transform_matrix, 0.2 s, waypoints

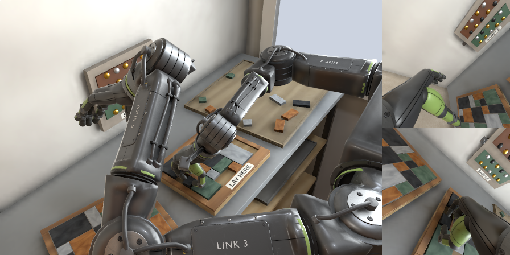R 439 113 26, -12 2 -99, 99 -4 -12, 14, tips 18 27 107, 17 66 108, 7 45 63, -10 43 56, -22 41 51. L 513 260 274, 14 30 -94, -99 0 -15, 96, tips 15 12 123, 21 -106 124, 4 -106 125, -13 -107 122, -28 -104 102. Base. Camera 45 570 701, 50 -60 -63, -80 -60 -5
right matrix: 0.047 0.992 -0.118 0.439 0.999 -0.045 0.020 0.113 0.015 -0.119 -0.993 0.026; gripper: 0.014; thumb: 0.018 0.027 0.107; index: 0.017 0.066 0.108; middle: 0.007 0.045 0.063; ring: -0.010 0.043 0.056; little: -0.022 0.041 0.051
left matrix: 0.047 -0.989 0.142 0.513 -0.954 -0.002 0.299 0.260 -0.295 -0.149 -0.944 0.274; gripper: 0.096; thumb: 0.015 0.012 0.123; index: 0.021 -0.106 0.124; middle: 0.004 -0.106 0.125; ring: -0.013 -0.107 0.122; little: -0.028 -0.104 0.102
base: 0.000 0.000 0.000

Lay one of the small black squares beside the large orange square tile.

right matrix: 0.046 0.992 -0.119 0.439 0.999 -0.045 0.019 0.113 0.014 -0.119 -0.993 0.026; gripper: 0.000; thumb: 0.018 0.028 0.106; index: 0.018 0.063 0.107; little: -0.021 0.041 0.051
